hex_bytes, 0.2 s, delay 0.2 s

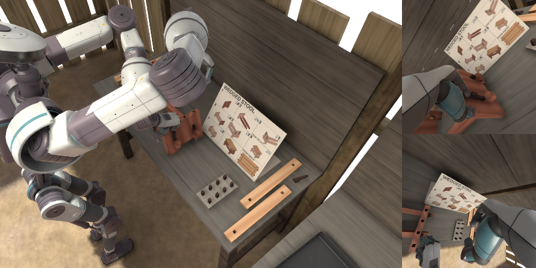R -28 873 933, -31 81 -49, 92 38 5, 19, tips 24 31 133, 25 85 135, 9 54 93. L -156 1142 899, -14 96 24, -80 3 -60, 16, tips 21 -33 153, 23 -83 155, 9 -54 93. Base. Camera 1323, 0 79 61, 100 0 0

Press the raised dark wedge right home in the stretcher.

800800800800800800D7A800800800800800800800800800806802816800800800DEB800800800800800800800800800800800800
